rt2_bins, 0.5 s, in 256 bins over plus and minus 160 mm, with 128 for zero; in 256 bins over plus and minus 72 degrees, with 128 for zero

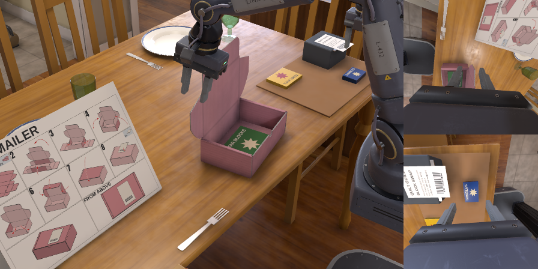R 383 -446 120, 0 0 -100, -100 5 0, 71. L 516 299 282, 17 3 -99, 98 9 17, 40. Base. Camera -94 1161 941, 45 -66 -59, -82 -57 0

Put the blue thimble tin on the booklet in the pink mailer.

0 127 126 65 128 128 126 108 128 128 128 128 128 128 163 128 128 128
